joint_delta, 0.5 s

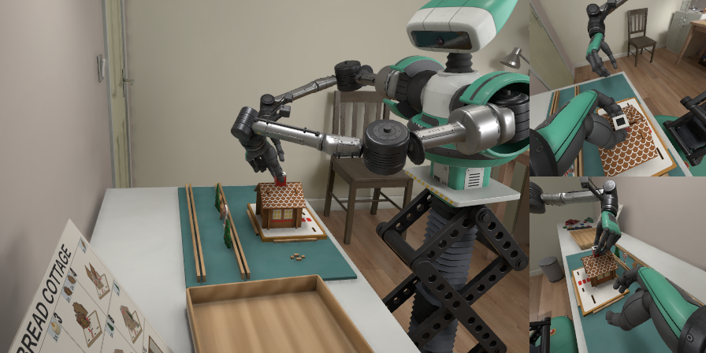R joints 101 75 -113 92 151 -56 -42, 451 -254 960, -34 51 -79, 74 66 11, 44, tips 15 17 124, 23 76 125, 6 76 125, -10 40 66, -22 40 59. L joints 80 5 -66 46 108 -93 -40, 488 -47 974, -51 5 -86, 2 100 4, 21, tips 14 -28 124, 23 -64 125, 6 -64 125, -10 -43 56, -22 -42 51. Torso joints 274. Base. Camera 788 1154 1387, -20 -93 -32, -98 20 5

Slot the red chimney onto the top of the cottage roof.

R500500500500500500500500t500501500i500499500m500500500r500500500l500500499 L499502500505500500503505t500503500i500497500m500497500r500500500l500500500 B500500500
